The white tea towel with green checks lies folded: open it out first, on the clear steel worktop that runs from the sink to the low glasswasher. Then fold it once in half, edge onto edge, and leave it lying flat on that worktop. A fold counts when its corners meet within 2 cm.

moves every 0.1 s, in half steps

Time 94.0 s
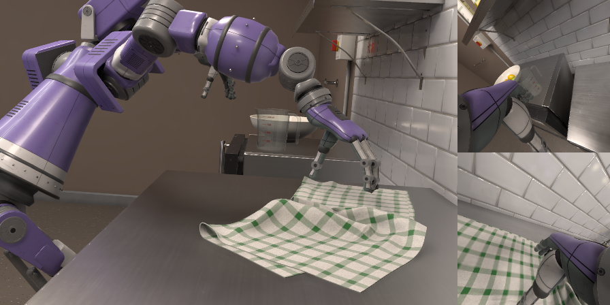C508 R556543492501600499581499441096t515488623i521606624m504606626r488607622e465477523 L492516673500600500425500434096t515512623i521394624m504394625r487393622e423477713

R536500599501476498500
R536502599501476498500
R536504599500476500500
R534510591500478500500
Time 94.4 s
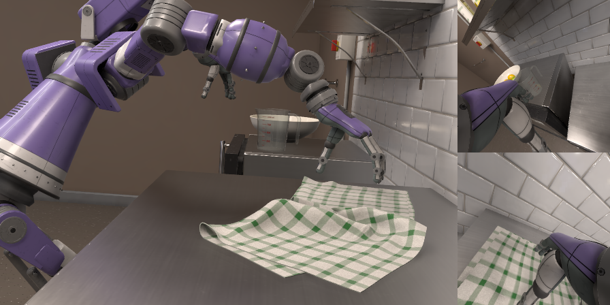C508 R564544514501600499590499457096t515488623i521606624m504606626r488607622e468476525 L492516673500600500425500434096t515512623i521394624m504394625r487393622e423477713

R525524571
R516536554
R507526527
hold
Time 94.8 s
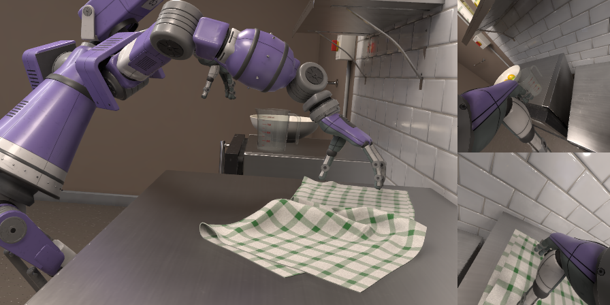C508 R567549523501600499591499460096t515488623i521606624m504606626r488607622e473478527 L492516673500600500425500434096t515512623i521394624m504394625r487393622e423477713

hold
hold
R501500498500498500500
hold
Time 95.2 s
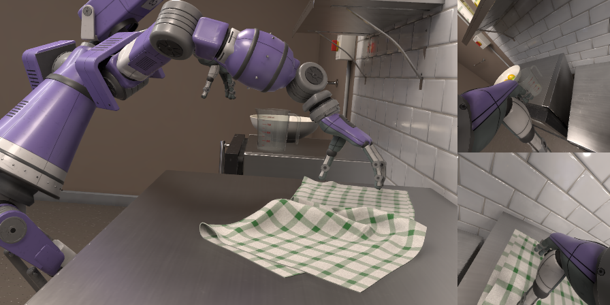C508 R567549523501600499592499460096t515488623i521606624m504606626r488607622e472478527 L492516673500600500425500434096t515512623i521394624m504394625r487393622e423477713

R500502500
R500512500
R500520500
R500516500
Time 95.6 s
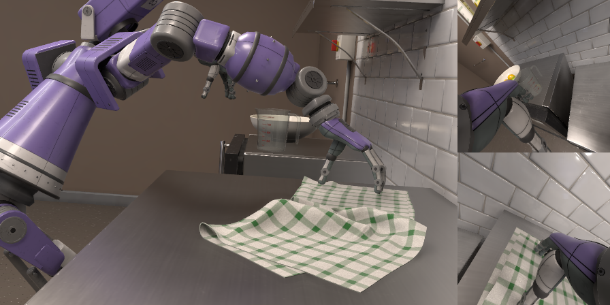C508 R567552523501600500592499460096t515488623i521606624m504606626r488607622e473479527 L492516673500600500425500434096t515512623i521394624m504394625r487393622e423477713

R500508500
R499506502
hold
R500502500
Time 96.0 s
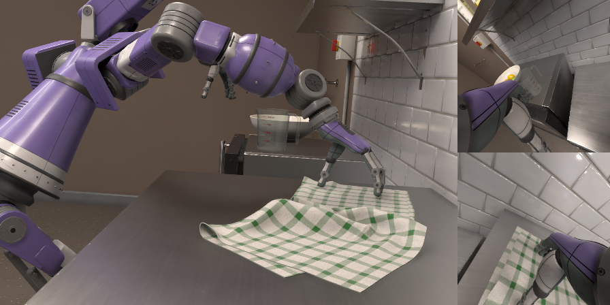C508 R567553523501600500592499460096t515488623i521606624m504606626r488607622e473479527 L492516673500600500425500434096t515512623i521394624m504394625r487393622e423477713

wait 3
R500502500
R500504500500502500500
R500504500499502497500
R500506500
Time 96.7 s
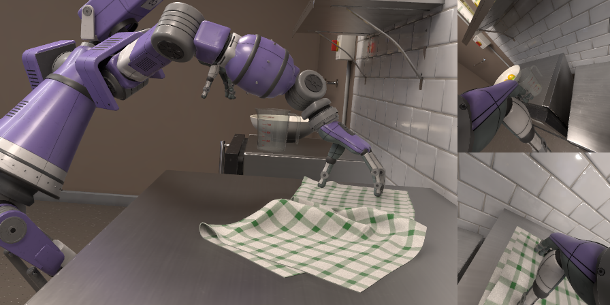C508 R567553523502600499591498460096t515488623i521606624m504606626r488607622e473479527 L492516673500600500425500434096t515512623i521394624m504394625r487393622e423477713

hold
Rm500501500
hold
Rt501501500
Rm500501499
hold
R493504515500496500500
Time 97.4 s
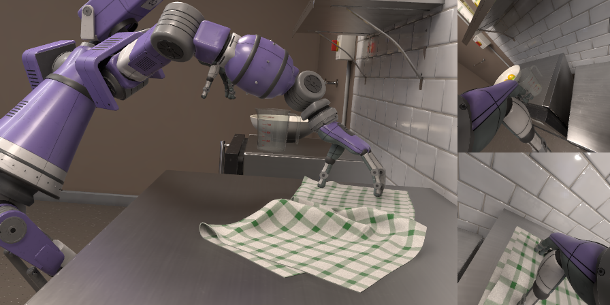C508 R567553523502600499591497459096t515487622i521606624m504607625r488607622e473479527 L492516673500600500425500434096t515512623i521394624m504394625r487393622e423477713

R486504531500490500500
R481504540500488500500t501502500m500499500
R477504542500486500500t502502501m500499501
R477504542500486500500t502502501
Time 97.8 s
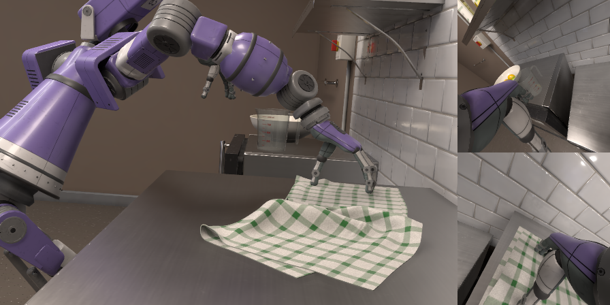C508 R563553530502600499594498467096t514489623i521606624m504607625r488607622e471476527 L492516673500600500425500434096t515512623i521394624m504394625r487393622e423477713

R478504540502488501500t502503501
R479506541502486501500t502502500
R479506541500486500500m501498501
R486506531t502500500
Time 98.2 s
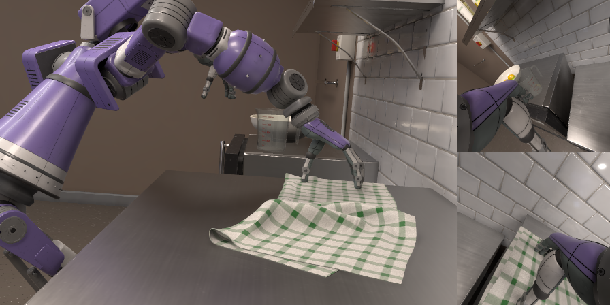C508 R559553538502600500597498475096t515492623i521606624m503608625r488607622e468473526 L492516673500600500425500434096t515512623i521394624m504394625r487393622e423477713

hold
R498506503502498501500m501497500
Rt502501500
hold
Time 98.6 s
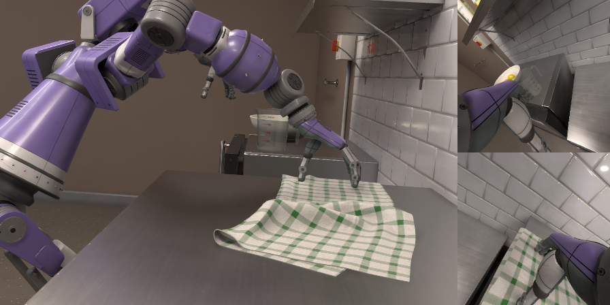C508 R558553540502600500597498478096t516492623i521606624m504607625r488607622e468473526 L492516673500600500425500434096t515512623i521394624m504394625r487393622e423477713

Rm501497500
Rt501501501
Rm501497501
hold
R498488499m500498501
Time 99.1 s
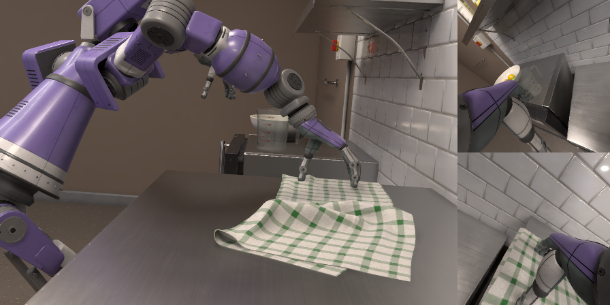C508 R558553540502600500598498478096t516492624i521606624m505606625r488607622e468473526 L492516673500600500425500434096t515512623i521394624m504394625r487393622e423477713

R495460492t500500499
R488442474500506500500t499498499m499500500
R477448453500516500500t498496500m499502500
R468466434500524500500t499496500
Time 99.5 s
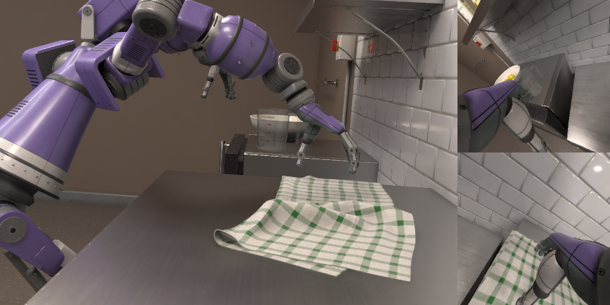C508 R555544535501600500596499473096t516490623i521606624m504605626r488607622e462468526 L492516673500600500425500434096t515512623i521394624m504394625r487393622e423477713

R461482418500532500500t499497500
R458490411500536500500
R458492411499536502500
R457492408499536502500
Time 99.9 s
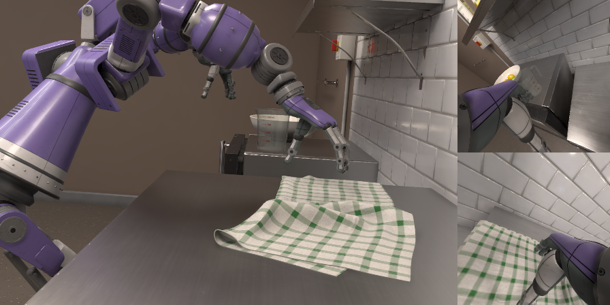C508 R546541516501600500586499449096t515487623i521606624m504606626r488607622e455463526 L492516673500600500425500434096t515512623i521394624m504394625r487393622e423477713

R459492410502536501500
R457492406500536500500
R456492410499536502500
R458492411499536502500
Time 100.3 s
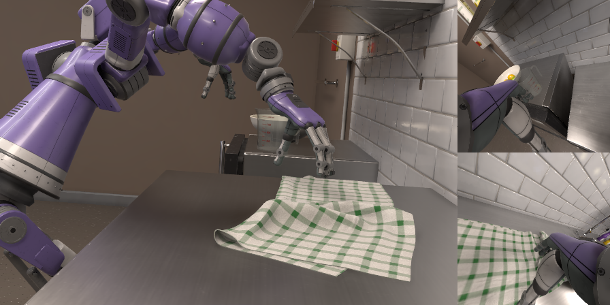C508 R537539496501600500569500428096t515488623i521606624m504606626r488607622e450462526 L492516673500600500425500434096t515512623i521394624m504394625r487393622e423477713

R459492410499536502500
R457496408499536502500
R458500411499534502500
R459510414500534500500
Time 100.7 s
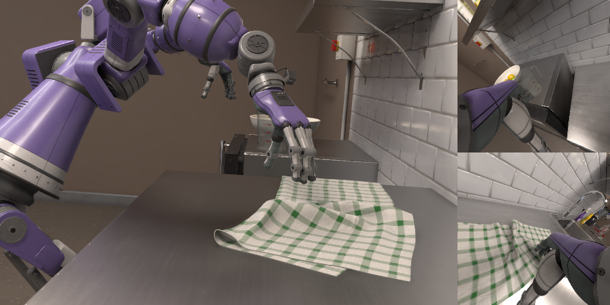C508 R527538476500600500548500412096t515488623i521606624m504606626r488607622e450463525 L492516673500600500425500434096t515512623i521394624m504394625r487393622e423477713

R459526417498532499500
R468528434497524501500
R485516467497512501500
hold
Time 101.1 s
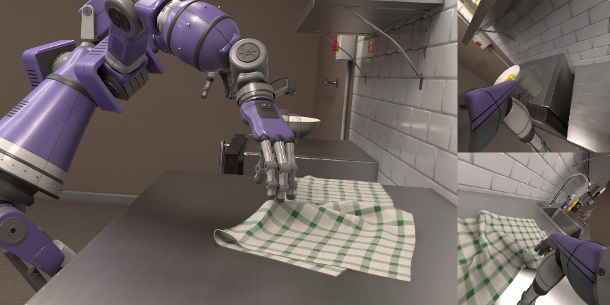C508 R521543463500600500532500405096t515488623i521606624m504606626r488607622e451468522 L492516673500600500425500434096t515512623i521394624m504394625r487393622e423477713

hold
hold
hold
R500502500
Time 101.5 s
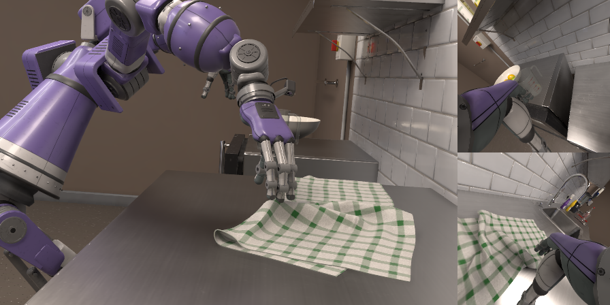C508 R521543463500600499531499405096t515488623i521606624m504606626r488607622e452468523 L492516673500600500425500434096t515512623i521394624m504394625r487393622e423477713

R498518499
R498538496
R498548496
R498546496
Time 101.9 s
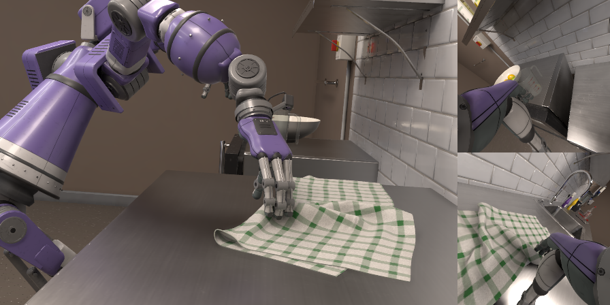C508 R520550463500600499532499405096t515488623i521606624m504606626r488607622e453470522 L492516673500600500425500434096t515512623i521394624m504394625r487393622e423477713

R498528499
R498512499
R500504500
R500504500
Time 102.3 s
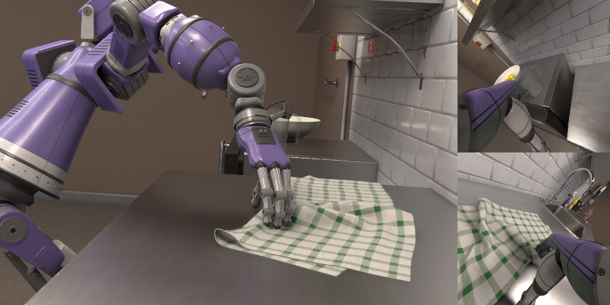C508 R520553462500600499532499405096t515488623i521606624m504606626r488607622e454472521 L492516673500600500425500434096t515512623i521394624m504394625r487393622e423477713

R500504500
R500504500m500500499
hold
hold
Rm501500500
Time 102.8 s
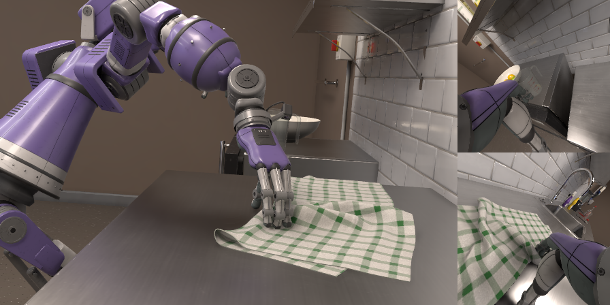C508 R520553462500600499532499405096t515488623i521606624m504606625r488607622e454472521 L492516673500600500425500434096t515512623i521394624m504394625r487393622e423477713

hold
R502502497
R510502480503492499500m500500501
R517504464503484499500
R521504454500480500500m500501501
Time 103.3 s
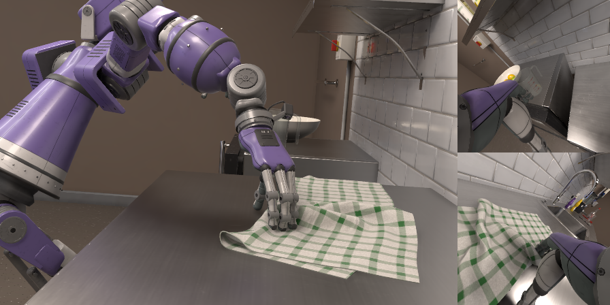C508 R522553458500600499537499407096t515488623i521606624m504606625r488607622e454476520 L492516674500600500425500434096t515512623i521394624m504394625r487393622e423477713

R524506454500480500500
R522504452503480499500
R522504452503480499500
R523506451502480501500
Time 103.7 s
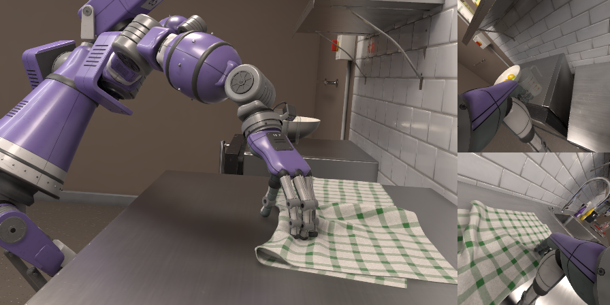C508 R526553448501600500550499413096t515488623i521606624m504607625r488607622e458489517 L492516673500600500425500434096t515512623i521394624m504394625r487393622e423477713

R523506455502480501500
R515506476
hold
R500504500502498501500
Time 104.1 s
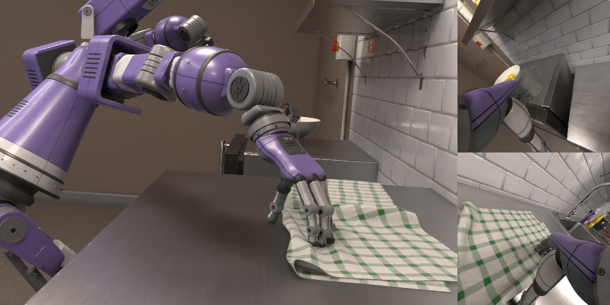C508 R530553442501600499557499418096t515488623i521606624m504607625r488607622e468500519 L492516674500600500425500434096t515512623i521394624m504394625r487393622e423477713

hold
hold
R499480509t500503501i500492502m500497500r500497500
R500452516t500508502i500486502m500491500r500491500
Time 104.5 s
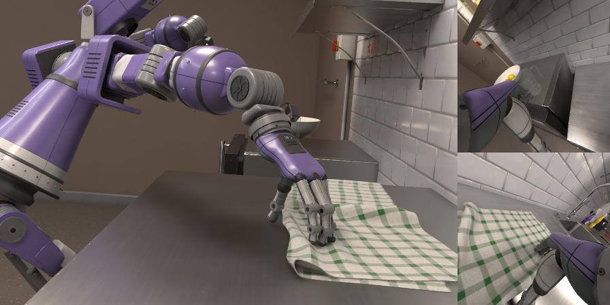C508 R530552443501600500558500419096t515488623i521605624m504606625r488606622e467499519 L492516673500600500425500434096t515512623i521394624m504394625r487393622e423477713

R499436518t500511501i500484501m500488500r500489500
R501438517t500512501i500488500m500488500r500489500
R501462510t500510500i500489500m500488500r500489500
R501488503t500510500i500488500m500488500r500489500
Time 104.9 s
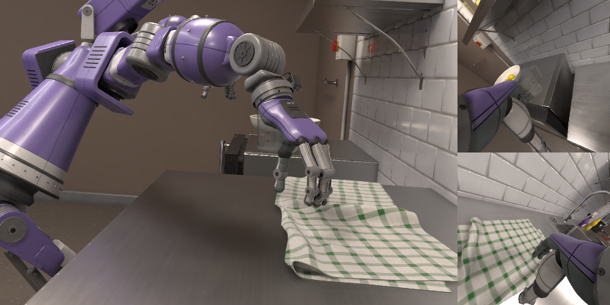C508 R530540446500600500558500418072t515502625i521587625m504591625r488592622e463490518 L492516673500600500425500434096t515512623i521394624m504394625r487393622e423477713

Rt500510500i500488500m500488500r500489500
Rt500510500i500490500m500488500r500489500
Rt500509500i500495500m500488500r500488500
R502500501t500509500i500497500m500495500r500495500
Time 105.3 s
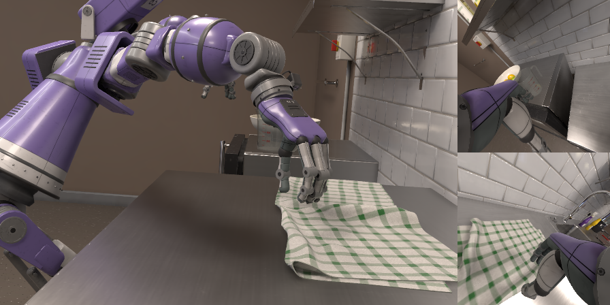C508 R530540446500600500558500418049t515512625i521574626m504578625r488580622e463490518 L492516673500600500425500434096t515512623i521394624m504394625r487393622e423477713

R508500507500498500500t500500499m500499500r500495500
R520498517500494500500t501507499i500494499m500497499
R534494528499488502500t500501500i500499500m500498500
R548494541499482502500t500504500m500498500
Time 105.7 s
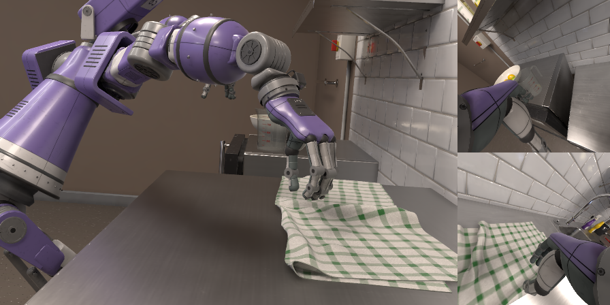C508 R534539449500600500562500421036t515520624i521570625m504572625r488573622e464489519 L492516673500600500425500434096t515512623i521394624m504394625r487393622e423477713

R559494553499478502500t500508499i500497500m500498500
R568492565500474504500t500502500i500501500m500499500
R579492581500470504500m500501500
R581492589501468503500m500501500
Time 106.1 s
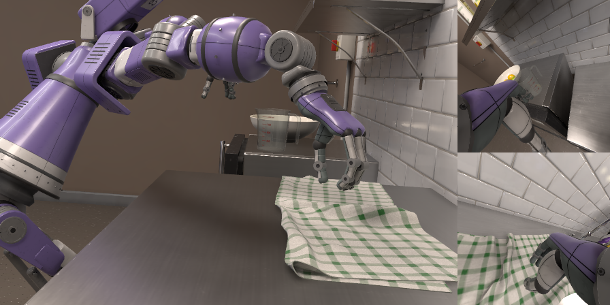C508 R548538463497600499575502434033t515523624i521571625m504571625r488573622e470489522 L492516673500600500425500434096t515512623i521394624m504394625r487393622e423477713

R585494603501462503500
R582496608499460502500
R582498620499458502500
R573500622501458503500
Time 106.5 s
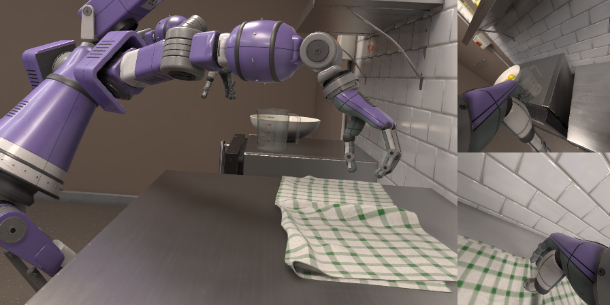C508 R567536487495600497591503459035t515522624i521572625m504572625r488573622e478490527 L492516673500600500425500434096t515512623i521394624m504394625r487393622e423477713

R565500619501460503500
R558502620500460500500
R551504616501460498500
R544504613503460499500
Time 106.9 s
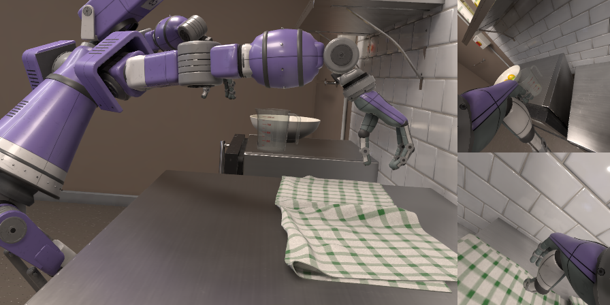C508 R579537513495600496599504489035t515522624i521572625m504572625r488573622e486496532 L492516673500600500425500434096t515512623i521394624m504394625r487393622e423477713

R534506602504462498500
R525504590504466498500
R517504576502472497500
R514506565503474495500e513530513 Le502500501
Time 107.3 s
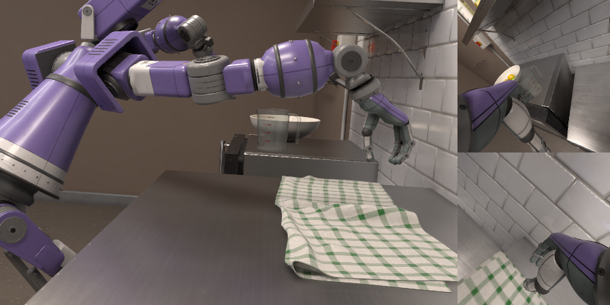C508 R585538531497600497599503512035t515522624i521572625m504572625r488573622e491502536 L492516673500600500425500434096t515512623i521394624m504394625r487393622e423477713

R508508552505476496500e508536514
R503510542505480496500e512540512
R501504529503484495500e505532508
R499506521503486495500e503530507
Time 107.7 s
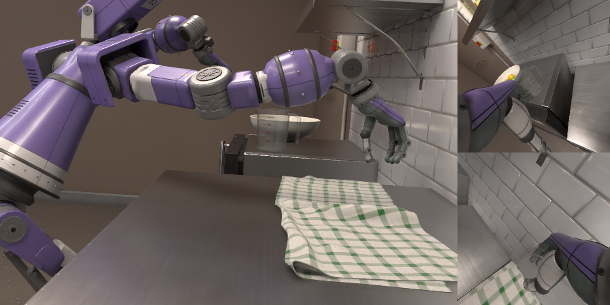C508 R587539541501600498596500528035t515522624i521572625m504572625r488573622e493510538 L492516673500600500425500434096t515512623i521394624m504394625r487393622e423477713

R497506512504490498500e500526507
R496506507504494498500e502522504
R495504504502494497500e500518500
R496504502e502514501
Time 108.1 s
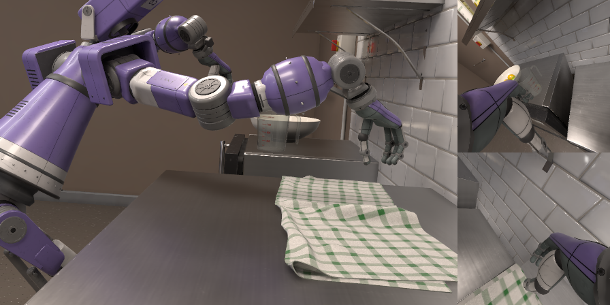C508 R586541544503600501594497535035t515522624i521572625m504572625r488573622e493515539 L492516673500600500425500434096t515512623i521394624m504394625r487393622e423477713

R498502499501498498500
hold
hold
hold
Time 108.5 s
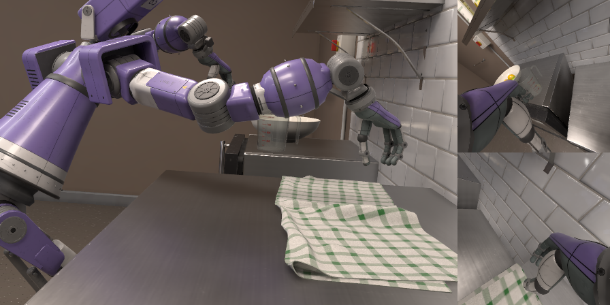C508 R586541544504600502593495536035t515522624i521572625m504572625r488573622e492516539 L492516673500600500425500434096t515512623i521394624m504394625r487393622e423477713

R499504502
R497518501
R498532499
R498538499
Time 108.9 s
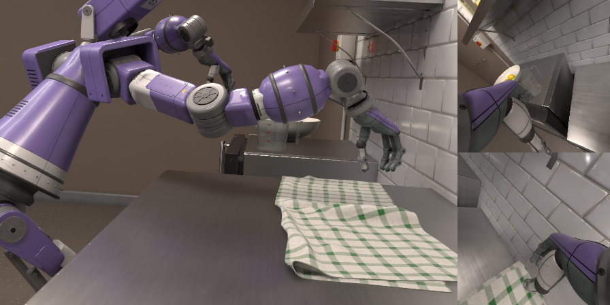C508 R585546544504600502593495536035t515522624i521572625m504572625r488573622e492519539 L492516673500600500425500434096t515512623i521394624m504394625r487393622e423477713

R497538498
R497538498
R498532499
R498520499
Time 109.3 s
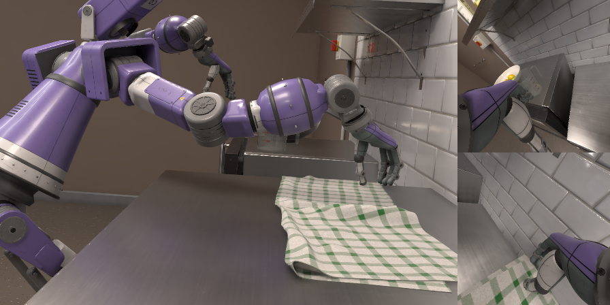C508 R585553544505600502593495536035t515521624i521572625m504572625r488573622e491524540 L492516673500600500425500434096t515512623i521394624m504394625r487393622e423477713

R500508500
hold
hold
R500506500
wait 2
Rt500503500i500496500m500496500r500495500
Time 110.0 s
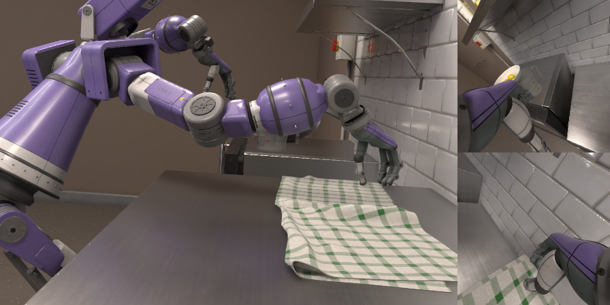C508 R585553544504600501593495536035t515522624i521572625m504572625r488573622e490524540 L492516673500600500425500434096t515512623i521394624m504394625r487393622e423477713

Rt500504500i500495500m500495500r500494500
Rt500508500i500492500m500492500r500491500
R502504501t500510500i500495500m500495500
Rt500504500i500495500m500495500r500494500
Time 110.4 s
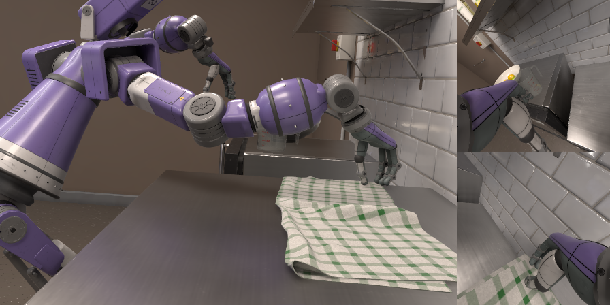C508 R584553544504600501593496536021t515528624i521565625m504565625r488564622e490524540 L492516673500600500425500434096t515512623i521394624m504394625r487393622e423477713

Rt500504500i500496500m500495500
Rt500501500i500498500m500499500r500496500
Rt502515496i500492497m500497498r500496500
R502506501t503527490i499485495m500493497r500496500
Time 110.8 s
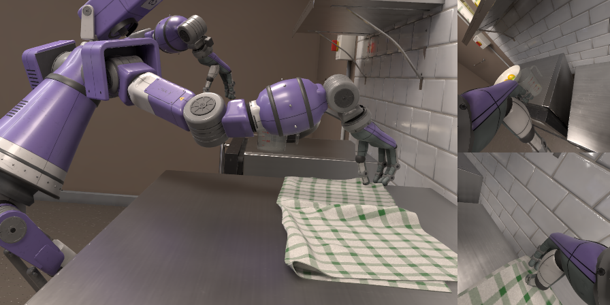C508 R585553544504600501593495536013t515533624i521560625m504561625r488559622e490524540 L492516673500600500425500434096t515512623i521394624m504394625r487393622e423477713

Rt503526490i499486495
Rt501514494i500492497r500498499
Rt502506498i500493498m500498500r500497499
R500502500t501501500i500496499m500500501
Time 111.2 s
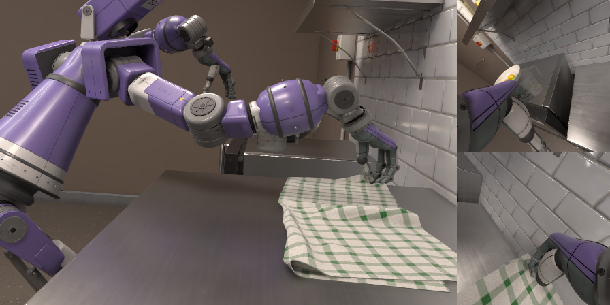C508 R585553544505600502593495536000t515547620i521555624m504555623r488555621e490524540 L492516673500600500425500434096t515512623i521394624m504394625r487393622e423477713

R500504500t501498501i500497499m500501501r500497500
Rt500496502i500498500m500501501
Rt500495502i500500501m500502501
R500504500502500501500t501501501i500497500m500500501r500499500
R500506500t502513495i499491497m500496499r500499500
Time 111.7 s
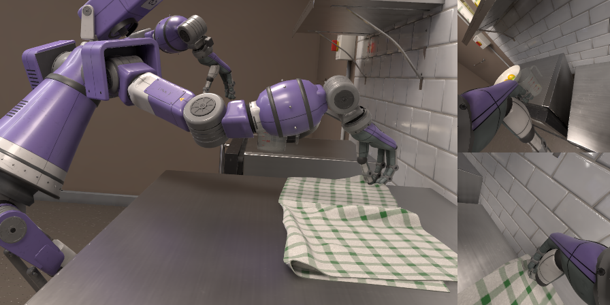C508 R585553544505600502593495536000t515543622i521554624m504555624r488553621e490524540 L492516673500600500425500434096t515512623i521394624m504394625r487393622e423477713

Rt504524488i499485493m500493497
Rt504524488i499484493m500492497r500498500
hold
Rt505521489r500498500
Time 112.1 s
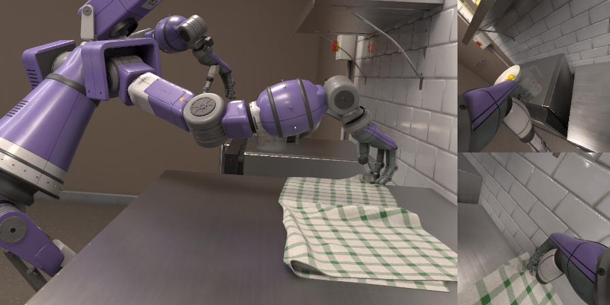C508 R585553544505600502593495536000t515548621i523552624m504552623r488551622e490524540 L492516673500600500425500434096t515512623i521394624m504394625r487393622e423477713

R500504500t504522488i497484492m501494497r500498500
Ri496484493m501493497r500498500
hold
Ri499483492
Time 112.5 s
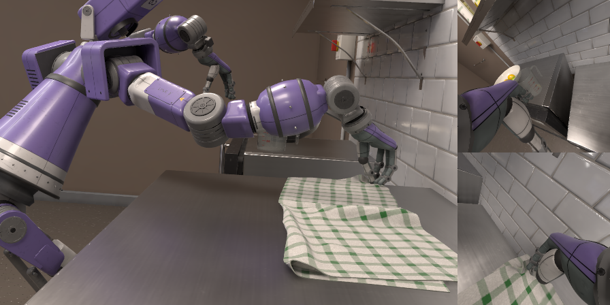C508 R585553544505600502593495536000t514547621i523551625m504551623r488550622e490524540 L492516673500600500425500434096t515512623i521394624m504394625r487393622e423477713

R500506500t505523488i497484492r500499500
hold
Rm501493497
R499502497r500499500
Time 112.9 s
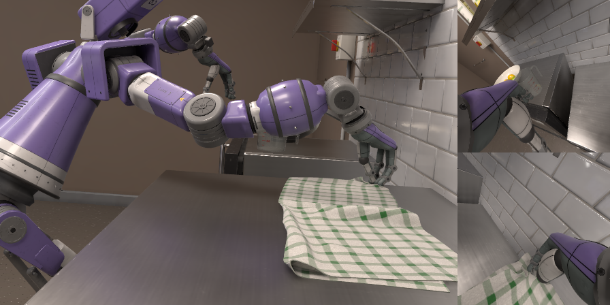C508 R585553544505600502593495536000t512549621i521548623m504552624r488549622e490524540 L492516673500600500425500434096t515512623i521394624m504394625r487393622e423477713

R493470489
R486432477
R488436481
R492472493
